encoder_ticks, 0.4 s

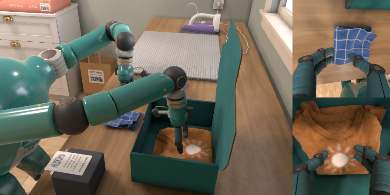R joints 138 26 -83 41 96 -89 -47, 692 13 810, 15 1 -99, -3 100 0, 60, tips 0 -39 145, 12 38 147, -12 38 147. L joints 126 86 -66 122 -68 90 -25, 446 193 830, 1 -14 -99, -4 -99 14, 32, tips 0 25 145, 12 -23 146, -12 -24 147. Torso joints 231. Base. Camera 728 -644 1382, -20 83 -53, 97 23 0
3623,2344,1101,2518,3141,1034,1518,60,0,-39,145,12,38,147,-12,38,147,3480,3030,1299,3439,1278,3076,1765,32,0,25,145,12,-23,146,-12,-24,147,231,0,0,2048

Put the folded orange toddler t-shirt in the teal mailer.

3622,2338,1102,2506,3142,1030,1511,60,0,-39,145,12,38,147,-12,38,147,3476,3031,1299,3442,1277,3073,1766,32,0,25,145,12,-24,146,-12,-24,146,231,0,0,2048
